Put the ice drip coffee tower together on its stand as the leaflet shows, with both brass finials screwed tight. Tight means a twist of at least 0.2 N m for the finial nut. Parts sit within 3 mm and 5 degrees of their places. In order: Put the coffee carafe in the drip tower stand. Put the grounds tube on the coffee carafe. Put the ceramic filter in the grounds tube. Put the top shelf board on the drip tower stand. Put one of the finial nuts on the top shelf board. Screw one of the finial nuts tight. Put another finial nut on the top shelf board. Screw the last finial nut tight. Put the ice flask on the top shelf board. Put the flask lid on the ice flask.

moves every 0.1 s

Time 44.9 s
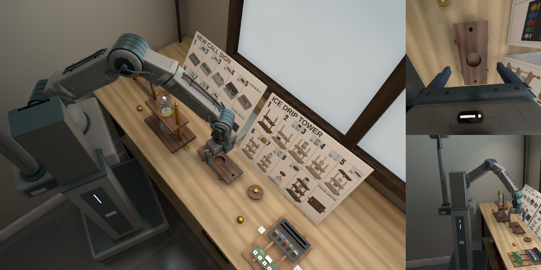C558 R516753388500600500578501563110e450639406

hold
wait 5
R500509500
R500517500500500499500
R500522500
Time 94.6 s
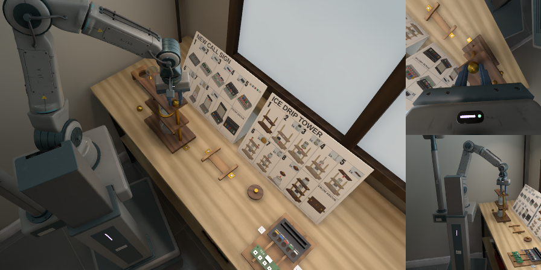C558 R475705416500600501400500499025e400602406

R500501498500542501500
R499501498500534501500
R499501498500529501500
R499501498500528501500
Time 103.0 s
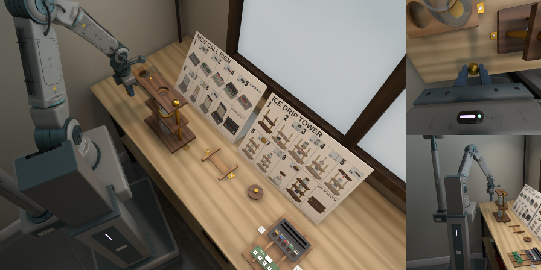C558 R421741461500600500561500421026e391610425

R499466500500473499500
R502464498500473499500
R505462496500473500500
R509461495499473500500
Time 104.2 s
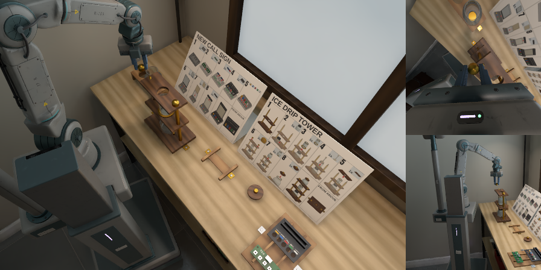C558 R444695450500600500600500506026e394597389

R521490491
R515494494500499499500
R507498497
R502499499
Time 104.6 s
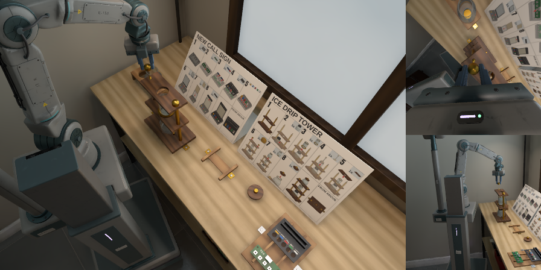C558 R449693447500600500600500508026e395597389

hold
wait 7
R500506500
R500513500
R500518500
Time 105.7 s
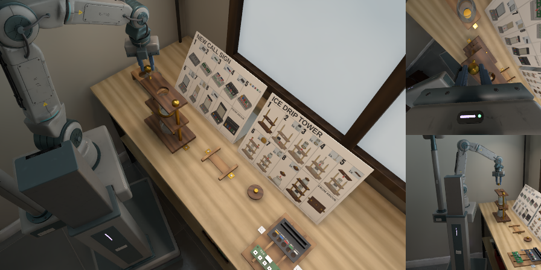C558 R449695447500600500600500508026e395597390

R500518500500499501500
R501514500
R501510500500500500500
R500505500
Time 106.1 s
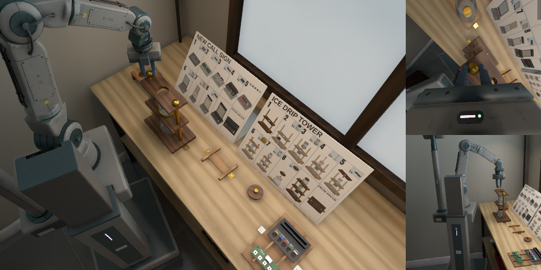C558 R450701447500600500600500508026e396598394

hold
hold
hold
R500501500
R500502501
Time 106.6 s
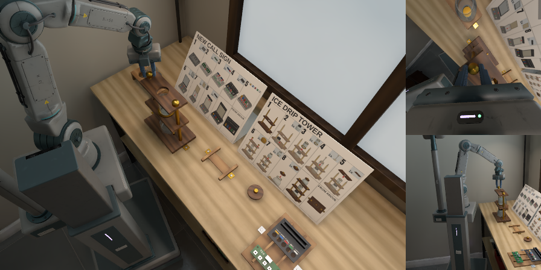C558 R450702447500600500600500508026e396598394

R500504501
R500505501
R500506500
R500506501
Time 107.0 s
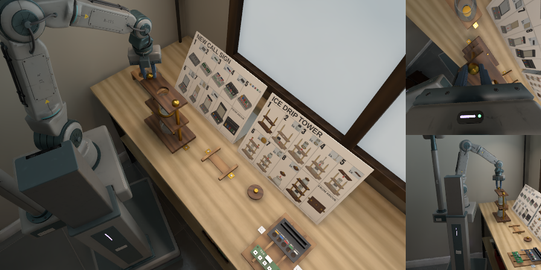C558 R450704447500600500600500508026e396599395

R500503501
R500503501
hold
hold
R500503501500523500500
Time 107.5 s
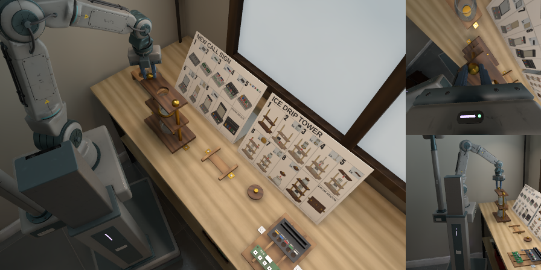C558 R450704447500600500600500505026e396599395

R500503501500545500500
R500503501501555500500
R500503501501556500500
R499503501501556501500
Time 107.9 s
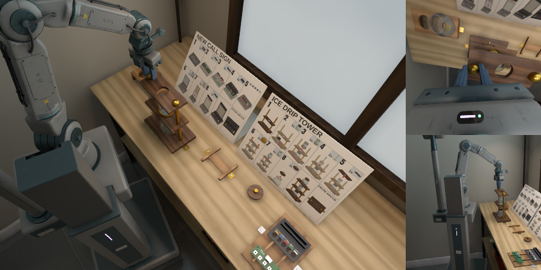C558 R450704447500600500574500433026e395599396

R499503501500556501500
R499503501500557501500
R499503502501557501500
R499503502501556501500
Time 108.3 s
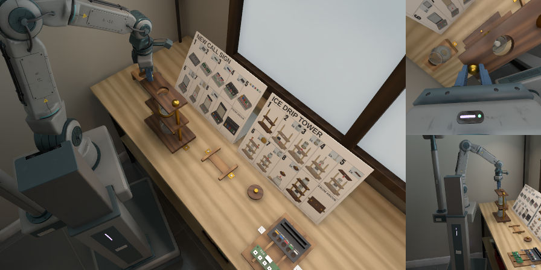C558 R450704447500600500502500400026e394599397

R499503502501556501500
R499503502501556500500
R499503503501556500500
R499503503501556500500
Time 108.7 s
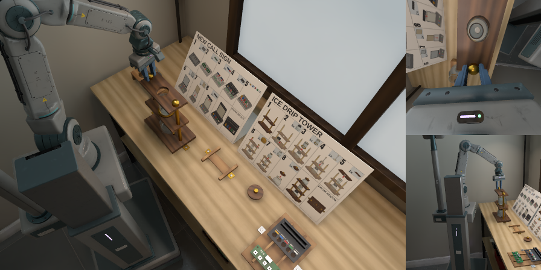C558 R450704447500600499430500429026e393599399

R499503503501556501500
R499503503501556500500e491503511
R499503503501557500500
R499504503501557500500
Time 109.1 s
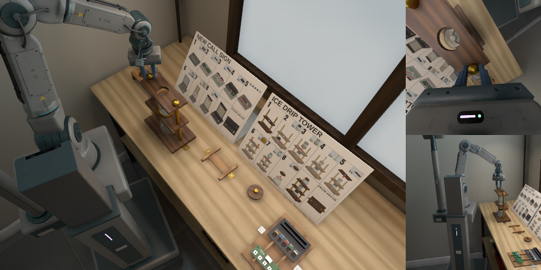C558 R450704447500600500400500503026e389600402

R500504503501556500500
R500504503500556500500
R500504503500552500500e484508521
R500504503501534500500e487507517
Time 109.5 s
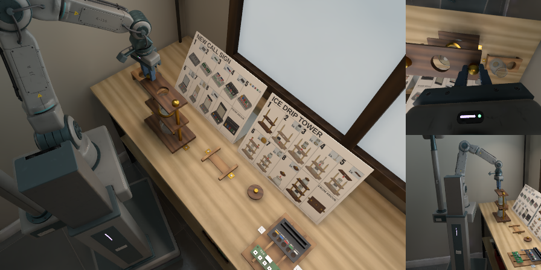C558 R450704447500600499429501570025e384602408

hold
hold
hold
R501500501500500500500
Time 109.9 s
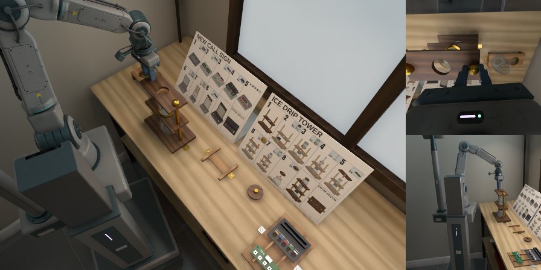C558 R450704447500600500432500574025e383603410

hold
hold
hold
R500500500
hold
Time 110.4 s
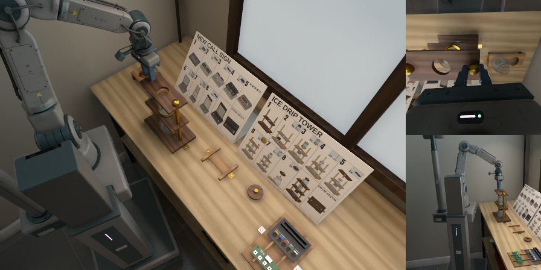C558 R450704447500600500432500574025e382602409

hold
hold
R500502502500478500510
R501503503500456500509
R501503503500445500500
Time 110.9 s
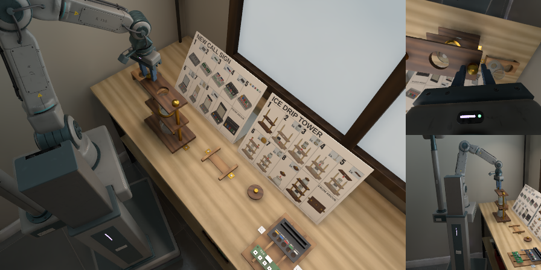C558 R450705447500600500413500550034e385602408

R500501501500444500500
R499500499500445500500
R500500499500445500500
R501500500500445500500
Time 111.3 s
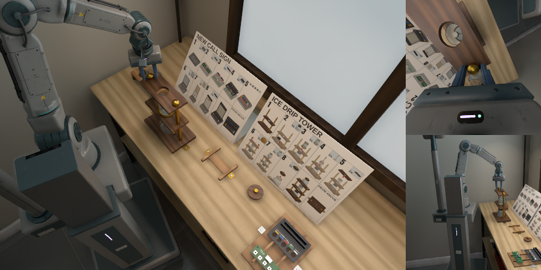C558 R450705447500600500404500471034e390600403

R500500501500445500500
R500500500500445500500
R500500500500444500500
R500500500500444500500
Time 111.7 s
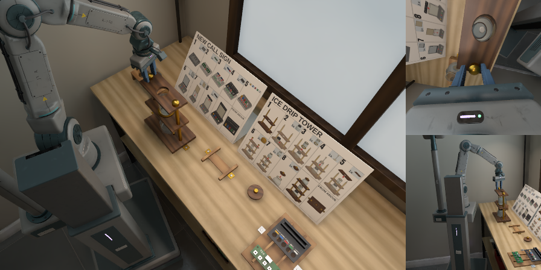C558 R450705448500600500455500411034e393599400

R500500500500445499500
R500500500500445499500
R500500500500445500500
R500500501499445500500
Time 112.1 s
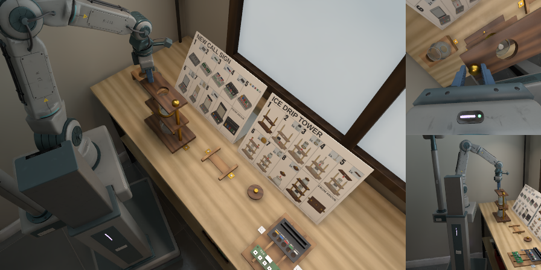C558 R450705448500600500533500406034e395599398

R500500500499444499500
R500500500500444499500
R500500500500445500500
R500500500499445500500
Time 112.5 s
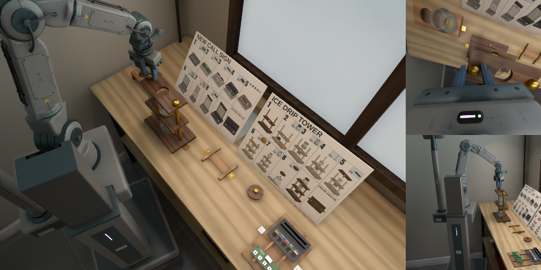C558 R450705448500600500591500459034e396599397

R500500500499445500500
R500500500500444500500
R500500500500444500500
R500500500500445499500
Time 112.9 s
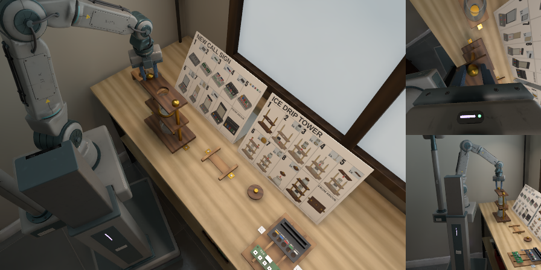C558 R450705448499600500592501538034e397599396

R500500500500445499500
R500500500500445500500
R500500500500445500500
R500500500500444499500
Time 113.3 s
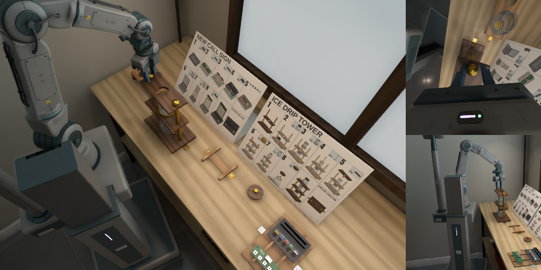C558 R450705448500600500537500593034e398599395

R500500500500444499500
R500500500500445500500
R500500501499449500500
R500500500500467500500
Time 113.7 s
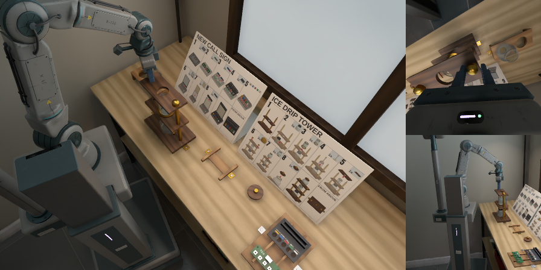C558 R450705448500600500460500591034e399599394

R500500500500487500500
hold
hold
R500500500500523500486
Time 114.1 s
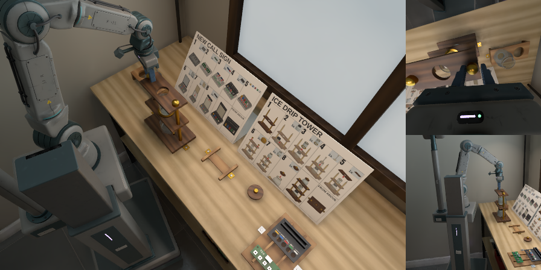C558 R450705448500600500449500586034e399599394

R500500499500546500500
R499500500501556500500
R499500502501556500500
R499500502501556500500
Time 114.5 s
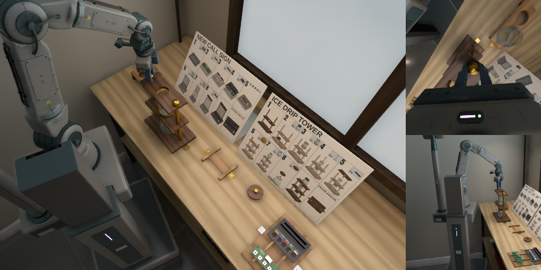C558 R450705447500600500519500598026e398599395

R498500503501556501493
R498499503501556501504
R498499504501556500500
R499499504501557500500
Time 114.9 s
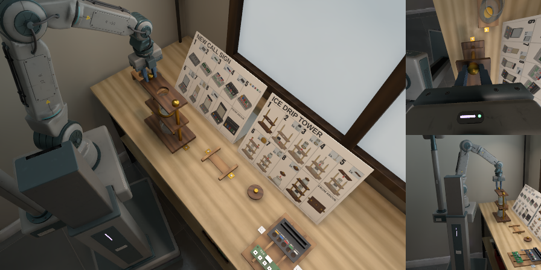C558 R450706447500600499585500553026e397599395

R499499504501557500500
R499499504501556500500
R500499504502556500500
R500499504502556500500
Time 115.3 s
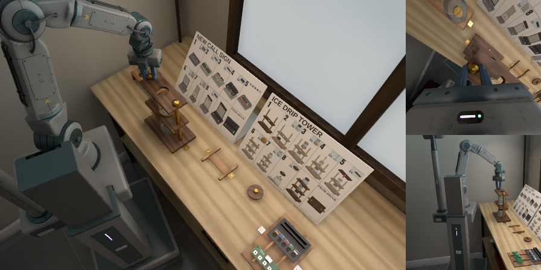C558 R450706446500600499597500474026e396599396

R500499504501557500500
R501498504501557500500
R501498504502556500500
R501498503502556500500
